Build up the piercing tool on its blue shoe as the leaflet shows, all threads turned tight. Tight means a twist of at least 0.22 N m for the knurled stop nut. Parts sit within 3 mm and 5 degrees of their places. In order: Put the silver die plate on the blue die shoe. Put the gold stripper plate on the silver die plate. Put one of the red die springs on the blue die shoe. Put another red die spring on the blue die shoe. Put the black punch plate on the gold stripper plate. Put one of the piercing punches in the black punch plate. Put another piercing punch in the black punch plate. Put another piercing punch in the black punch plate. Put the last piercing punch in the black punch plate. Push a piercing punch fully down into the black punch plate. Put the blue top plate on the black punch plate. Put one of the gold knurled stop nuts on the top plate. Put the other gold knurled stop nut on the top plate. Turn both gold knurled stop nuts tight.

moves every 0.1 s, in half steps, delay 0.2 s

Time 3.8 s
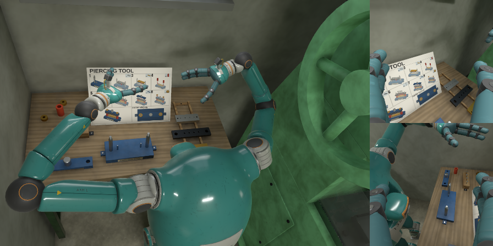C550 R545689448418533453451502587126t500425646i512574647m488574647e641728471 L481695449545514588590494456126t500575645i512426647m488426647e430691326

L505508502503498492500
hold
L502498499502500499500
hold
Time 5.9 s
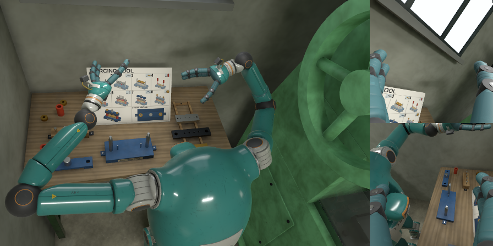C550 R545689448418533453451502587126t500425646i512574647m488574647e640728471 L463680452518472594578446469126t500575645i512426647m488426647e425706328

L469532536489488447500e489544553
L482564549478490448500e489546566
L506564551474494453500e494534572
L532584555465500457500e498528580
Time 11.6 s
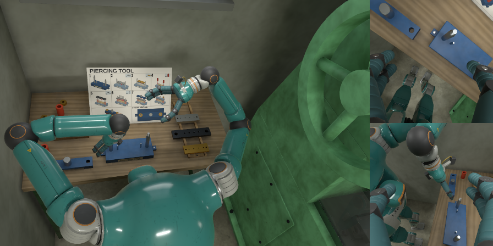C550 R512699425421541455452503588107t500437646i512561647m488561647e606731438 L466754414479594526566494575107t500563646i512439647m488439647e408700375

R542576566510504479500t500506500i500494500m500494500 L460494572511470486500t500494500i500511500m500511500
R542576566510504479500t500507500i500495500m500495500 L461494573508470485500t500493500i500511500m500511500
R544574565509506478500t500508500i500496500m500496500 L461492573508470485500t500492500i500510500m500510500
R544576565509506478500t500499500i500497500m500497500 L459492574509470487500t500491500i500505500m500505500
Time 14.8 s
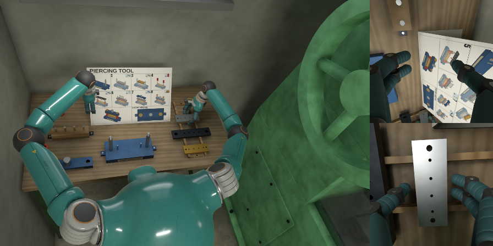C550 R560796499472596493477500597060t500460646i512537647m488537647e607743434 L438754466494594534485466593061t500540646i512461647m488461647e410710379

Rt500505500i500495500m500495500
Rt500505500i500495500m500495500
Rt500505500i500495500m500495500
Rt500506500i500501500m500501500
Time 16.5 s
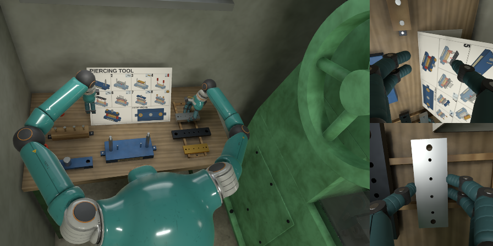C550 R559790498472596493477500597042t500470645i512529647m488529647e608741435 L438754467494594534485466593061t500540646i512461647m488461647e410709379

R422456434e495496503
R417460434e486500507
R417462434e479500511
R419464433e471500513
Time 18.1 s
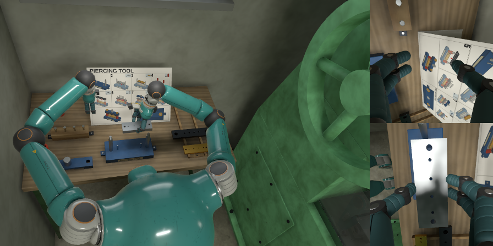C550 R491757444473596493476500597042t500470645i512529647m488529647e575732444 L437754466494594534485466593061t500540646i512461647m488461647e410709379

R502572499e512540489
R503570501e514538488
R500556500e511530490
R499540498e508520494
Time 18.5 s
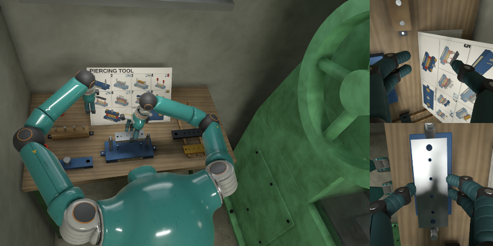C550 R486772440473596493476500597042t500470645i512529647m488529647e573740443 L438754466494594534485466593061t500540646i512461647m488461647e410709379

R502518499
R502502499
hold
hold
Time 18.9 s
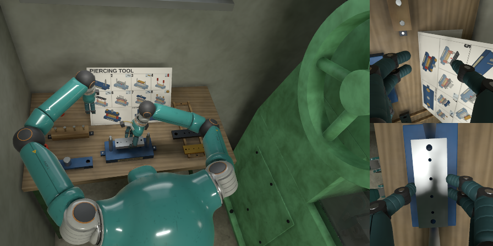C550 R486782440473596493476500597042t500470645i512529647m488529647e574745441 L437754466494594534485466593061t500540646i512461647m488461647e410710379

R500502500502502499500
R500508500503502501500
R500512500
R502512499
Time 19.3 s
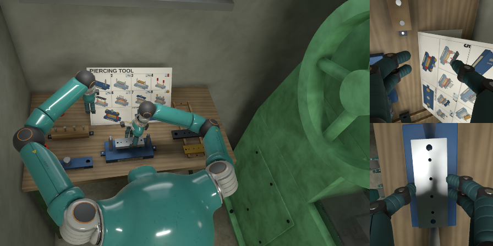C550 R486782440473596494477499597042t500470645i512529647m488529647e574746441 L437754466494594534485466593061t500540646i512461647m488461647e410709379

R500512500
R502516499
R502518499
R502518499
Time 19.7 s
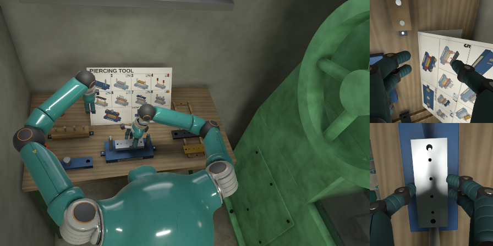C550 R486786440472596495477499597042t500470645i512529647m488529647e575748440 L438754466494594534485466593061t500540646i512461647m488461647e410709379

R501518497
R501516497
hold
R502498499
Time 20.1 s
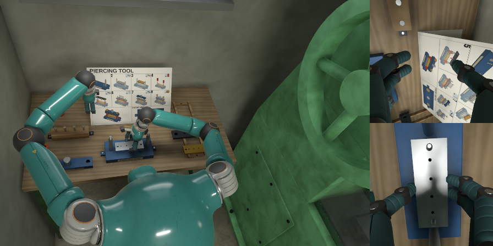C550 R486791440472596495477499597042t500470645i512529647m488529647e576750439 L438754466494594534485466593061t500540646i512461647m488461647e410709379

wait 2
R499500498t500512497i500489498m500489498
Rt500499500i500499500m500499500
Rt500498500i500501500m500501500
R499496498t500498500i500503500m500503500
R500482500t500497500i500503500m500504500
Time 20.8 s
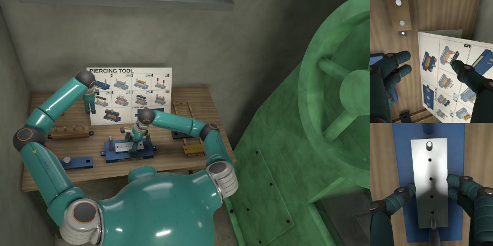C550 R486793440472596495477498597044t500469646i512530647m488530647e576751439 L438754466494594534485466593061t500540646i512461647m488461647e410709379

R502464499502498499500t500493500i500507500m500508500
R506446499507482496500t500487500i500513499m500514499
R510436497511464495500m500511499
R521444492514452493500
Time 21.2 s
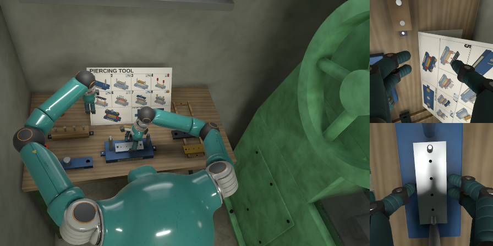C550 R486789440472596495477498597052t500465646i512534647m488534647e575749439 L438754466494594534485466593061t500540646i512461647m488461647e410710379

R534458487516446492500i500503500
R544476485515440490500
R549490482512438489500t500499500
R557500476512436489500
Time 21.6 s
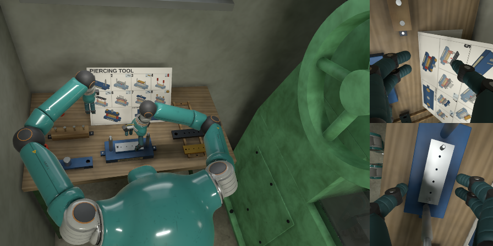C550 R491777438478598497446491584073t500455646i512545646m488545646e576740442 L437754466494594534485466593061t500540646i512461647m488461647e410710379

R567504473511436490500
R575506471510436488500
R574504474508436489500
R572504479507436487500
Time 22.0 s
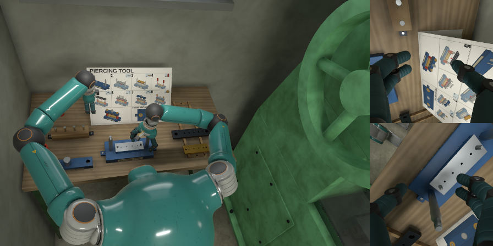C550 R503776433487599499413489548074t500454646i512545647m488545646e583737443 L437754466494594534485466593061t500540646i512461647m488461647e410710379

R571506485505436488500
R571506489503436487500
R570506496503436487500
R569506503502434486500
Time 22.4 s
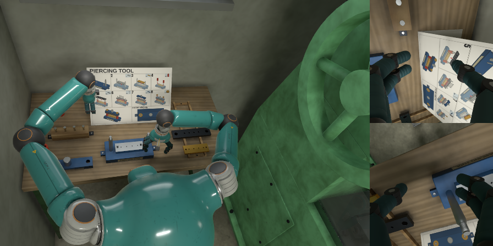C550 R520778428496600500400496502074t500454646i512545647m488545646e594734441 L438754466494594534485466593061t500540646i512461647m488461647e410709379

R568506511500436487500
R565504519498436487500
R566504525497436486500
R565506532497436486500
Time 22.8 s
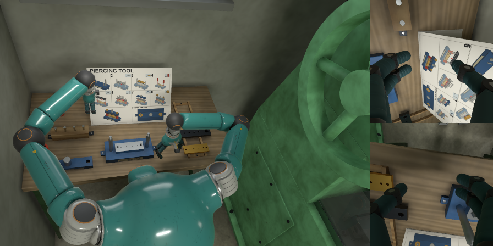C550 R535779429505600502411505455074t500454646i512545647m488545646e606730438 L438754466494594534485466593061t500540646i512461647m488461647e410709379

R566506538495434485500
R565506541493434486500
R563506545493436486500
R563506545490436485500
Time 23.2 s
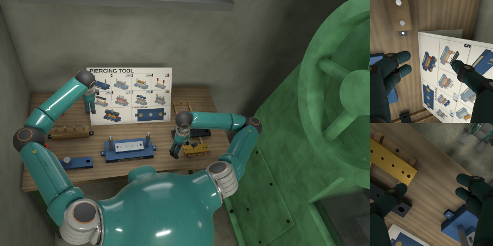C550 R550780435513599504443511419074t500454646i512545647m488545646e616725433 L438754466494594534485466593061t500540646i512461647m488461647e410709379

R563506545490436485500
R553508538488440486500
R539514529488446486500
R524524517490456489500
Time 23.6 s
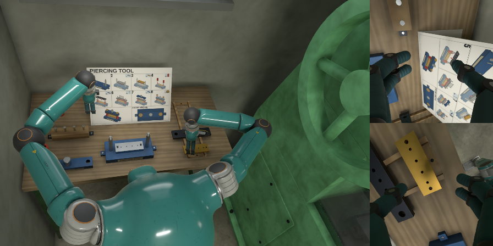C550 R564781445522597506488508401074t500454646i512545647m488545646e624720428 L438754466494594534485466593061t500540646i512461647m488461647e410709379

R513530509494468492500
R504520504497482495500
R501506502499494498500
R500500500
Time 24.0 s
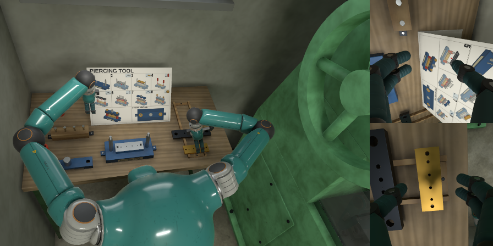C550 R570786449528596507521500402074t500454646i512545647m488545646e626721427 L438754466494594534485466593061t500540646i512461647m488461647e410709379

hold
R500502500t500504500i500496500m500495500
R498512501t500505500i500495500
R499526503i500495500m500495500
R499538503501502502500t500505500i500495500m500495500
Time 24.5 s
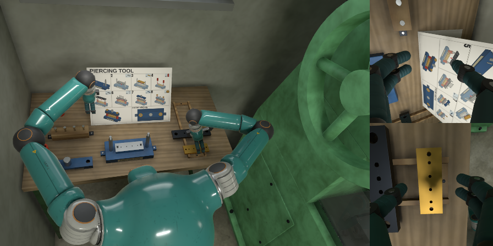C550 R570787450529596507524500403073t500454646i512545647m488545646e625721427 L438754466494594534485466593061t500540646i512461647m488461647e410709379

R499542503t500505500i500495500m500495500
R498536501t500505500i500495500m500495500
R500528500t500505500i500495500m500495500
R500516500t500505500i500495500m500495500
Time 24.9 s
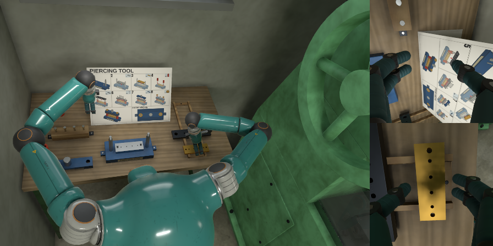C550 R570794450528596507523500403061t500461646i512539647m488538646e625725427 L438754466494594534485466593061t500540646i512461647m488461647e410709379

Rt500505500i500495500m500495500
Rt500505500i500495500m500495500
Rt500505500i500495500m500495500
Rt500501500i500495500m500495500
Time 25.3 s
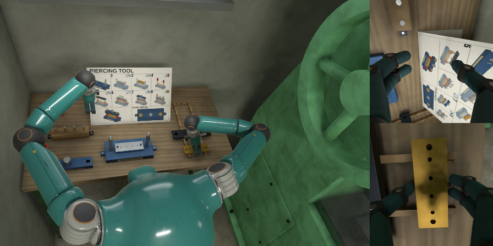C550 R570798450528596507523500403050t500466646i512533647m488533646e624727427 L438754466494594534485466593061t500540646i512461647m488461647e410709379

Rt500504499i500497499m500498500
Rt500511497i500493498m500493498
Rt500518495i500488497m500489497
Rt500519495i500487497m500487497
Rt500519495i500486497m500487497
hold
Rm500486497
R500496500 L499500498500498500500
R498482501 L488506490495492498500
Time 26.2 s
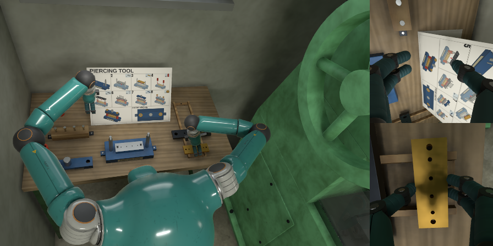C550 R570798450528596507523500403043t500470645i512530646m488530646e624727427 L438754466494594534485466593061t500540646i512461647m488461647e410709379

R498462501 L477510480489486496500
R493434499 L463516472485478496500
R484412499 L458520465482474496500
R467404497 L454522463480472496500
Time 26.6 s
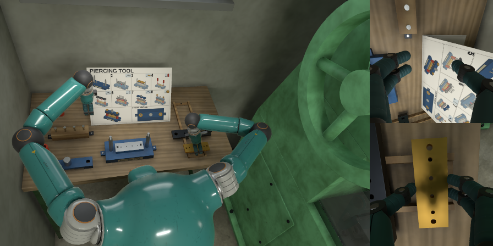C550 R570793450528596507523500403043t500470645i512530647m488530646e625725427 L434756463493596528477471593061t500540646i512461647m488461647e410710379

R448408495e455462531 L453522461480470496500
R427422492e437454543 L454524463480470496500
R412438490e421450547 L452522463481470498500
R402456487e406452545 L454522463480470501500
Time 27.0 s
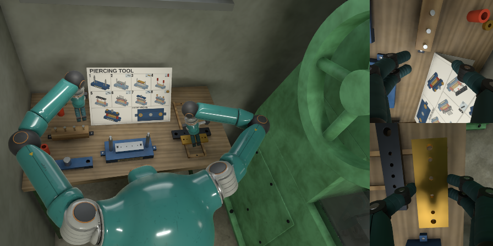C550 R561774449528596507523501403043t500470645i512530647m488530646e620718431 L424760455491599513457485589061t500540646i512461647m488461647e407711377

R397468487e398448538 L454520463481470503500
R393476487e393454532 L456522462481470503500
R394478486e393458523 L456524462482470505500
R393478487e392470516 L454524463480470505500
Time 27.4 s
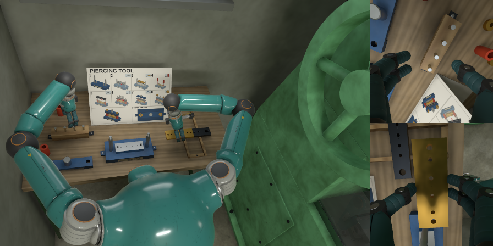C550 R540765447528596507523500403043t500470645i512530647m488530647e601707440 L414765446490599497437496578061t500540646i512461647m488461647e406712375

R393478487500500500500e393480509 L454522463481472507500
R393480487e392472499 L454522463481472507500
R391478488e393472491 L453522461482470509500
R393478487e397484487 L454522463483472511500
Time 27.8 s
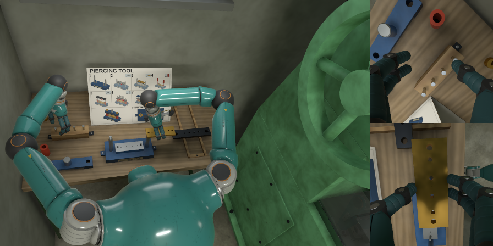C550 R516761443529596506523499403043t500470645i512530647m488530647e577701444 L405770437488597480422503562061t500540646i512461647m488461647e405714375

R394484486e399498482 L457526463481472512500
R405506490e409510479 L465522471483474511500
R423536490e426526481 L473524478485476510500
R456564493e455540491 L484534486487480509500
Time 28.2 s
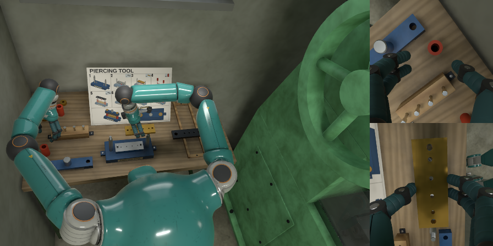C550 R493758441528596506523499403043t500470645i512530647m488530647e554697442 L395774429487593465410503543061t500540646i512461647m488461647e405716375

R486572498e485540501 L493530495491486509500
R500574500e497540504 L497518499496492506500
R504574498e498540505
R502558499e499530503 L499498498500500500500
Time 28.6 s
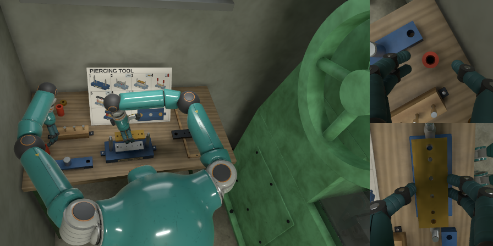C550 R485772440529596506523499403043t500470645i512530647m488530647e542704439 L392780426486589456405500531061t500540646i512461647m488461647e409720378

R499542498e498524501
R500518500e500510500
Re502502499
R500498500
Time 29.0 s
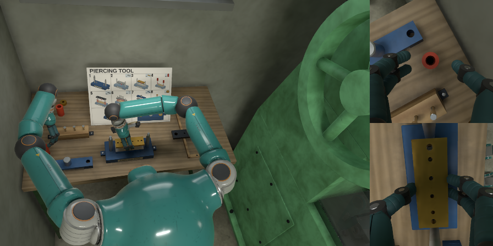C550 R485784439528596506523500403043t500470645i512530647m488530647e542712440 L391781426486588455405500530061t500540646i512461647m488461647e409720379

hold
hold
hold
R497504499 L500500500
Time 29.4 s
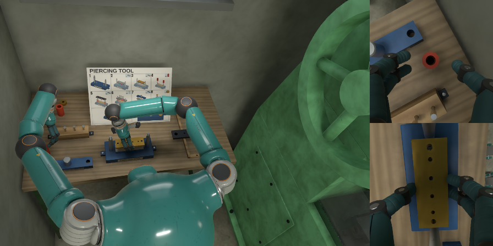C550 R485784440528596506523500403043t500470645i512530647m488530647e542712439 L392781426486588455405500530061t500540646i512461647m488461647e409720379

R496512497498500501500
R496516497
R497516499
R500516500
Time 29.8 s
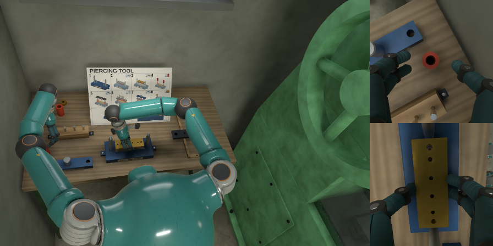C550 R485786439528596505523499403043t500470645i512530647m488530647e541714439 L392781426486588455405500530061t500540646i512461647m488461647e409720379

R499518498
R499510498
hold
hold
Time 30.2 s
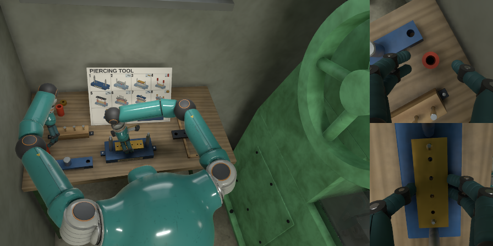C550 R485790439528596505523499403043t500470645i512530647m488530646e541716439 L392781426486588455405500531061t500540646i512461647m488461647e409720379

R500502500t500513497i500489498m500489498 L498516496t500496500i500504500m500504500
R500500500t500504499i500496499m500496499 L497530495t500495500i500505500m500505500
Rt500499500i500501500m500501500 L496540493t500495500i500505500m500505500
R498496501t500498500i500502500m500502500 L497542495t500495500i500505500m500505500
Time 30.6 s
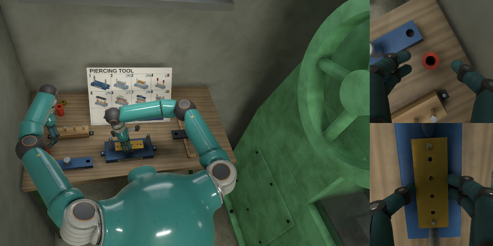C550 R485790439528596505523499403043t500470645i512530647m488530646e541716439 L391783426486588455405500530059t500538646i512463647m488463647e409721379

R498482501t500497500i500503500m500503500 L498540496t500495500i500505500m500505500
R500464500t500496500i500504500m500504500 L498532501t500495500i500505500m500505500
R505446502t500488500i500511500m500512500 L500518500t500495500i500506500m500506500
R515438504t500486500i500513500m500513500e518458504 Lt500495500i500506500m500506500
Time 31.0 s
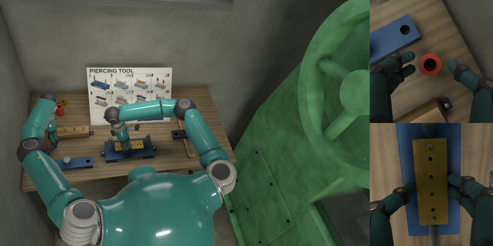C550 R484787439528596506523499403048t500467646i512533647m488533647e541716439 L391792425486588455405500530047t500532646i512468647m488468647e409726378

R542442508t500489500e542456512 Lt500495500i500506500m500506500
R573458512 Lt500494500i500506500m500506500
R594482518 L501500502498498501500t500495500i500506500m500506500
R599502519 Lt500495500i500506500m500506500
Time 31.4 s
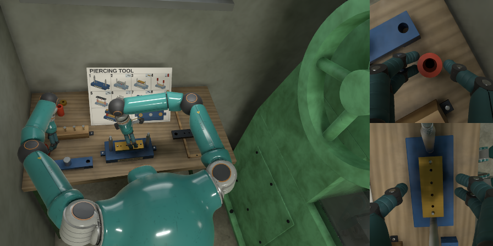C550 R491775440528596506523499403074t500454646i512545647m488545647e546707441 L391793425486588455405500531034t500526646i512475647m488475647e410727378

R601510523 Lt500499500i500506500m500501500
R602510525e595492506 Lt500496499i500502499m500503499
R597510527 Lt500491497i500505498m500506498
R598510534 Lt500486495i500508497m500510497
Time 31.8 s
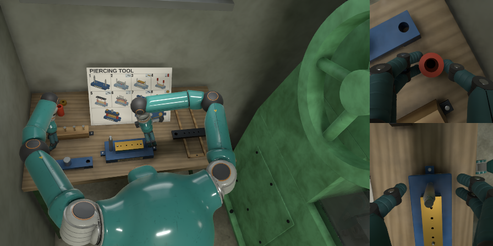C550 R512775445527596506523499403076t500453646i512546647m488546647e567706445 L391793425486588455405500530028t500524646i512480647m488478647e411727379

R595512542501498497500
R592512545 Li500509497m500510497
R589512552 Lm500511497
R584510556e570494478 Li500510497
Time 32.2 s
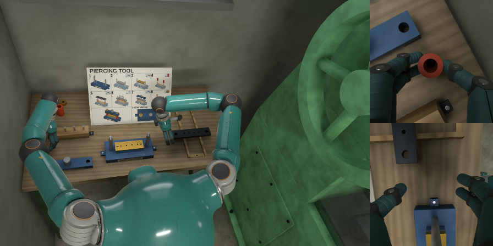C550 R533778453528596507524500403076t500453646i512546647m488546647e587705444 L391793425486588455405500530026t500522645i512480647m488479647e410727379

R583510559e561492478
R582510561 Lt500487496
R576516558
R565518550
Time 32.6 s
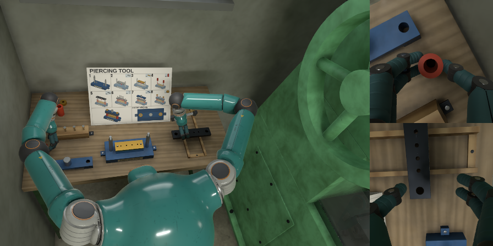C550 R552780465528596507524500403076t500453646i512546647m488546647e602704439 L391793425486588455405500530026t500522645i512480647m488479647e410727379

R540526531 Lm500511496
R518528513
R504518503
hold
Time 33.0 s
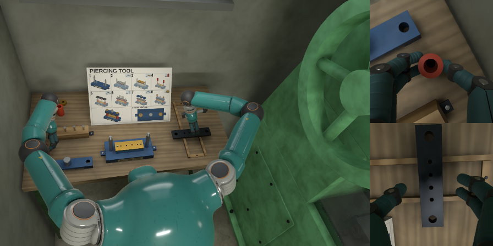C550 R564785474528596507524500403076t500453646i512546647m488546647e610706436 L391793425486588455405500530026t500522645i512480647m488479647e410727379

hold
R500500500
L500498500500502500500
L500484500502504499500
L502466499504508498500
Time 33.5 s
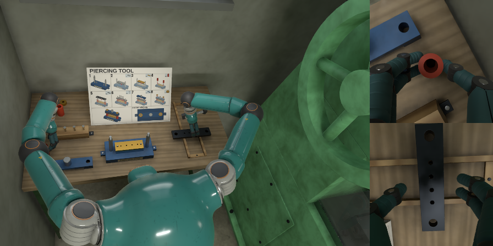C550 R564786475529596507524500403076t500453646i512546647m488546647e610707437 L391793425486588455405500530025t500522645i512480647m488479647e410727379

L516452501504518496500
L534446501505532493500e474460475
L555448503509544491500
L572454506511552490500
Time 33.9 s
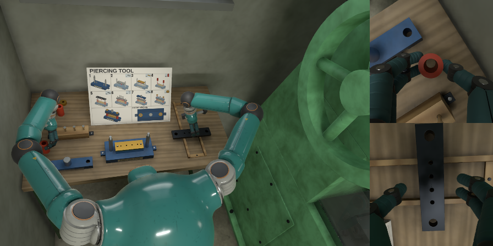C550 R564786475529596507524500403076t500453646i512546647m488546647e610707437 L393786425484590459408501540025t500522645i512480647m488479647e406724376

L589458507509556491500e489458488
L594456509508556494500e499452498
L598454509507558496500e507462505
L598456507505558497500e513472512
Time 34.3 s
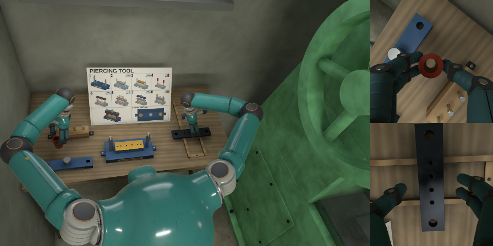C550 R564787474529596507524500403076t500453646i512546647m488546647e610707437 L409776427476593473431502572025t500522645i512480647m488479647e402715371

R500500500 L596454508504558500500e520468517
L598456507504558503500e529454521
L598454509504558504500e536452527
L598454507503558505500e541460528
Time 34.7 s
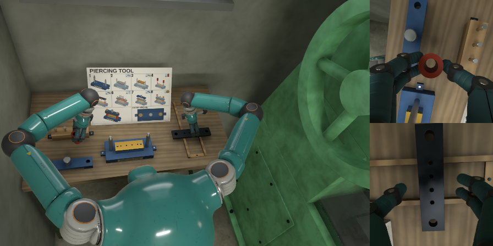C550 R564787474529596507524500403076t500453646i512546647m488546647e610707437 L430766429468594490469499595025t500522645i512480647m488479647e405707374

L598458507500558509500e548466532
L594456509501558511500e556448530
L581466506499552512500e553452525
L564478503500548513500e543470519
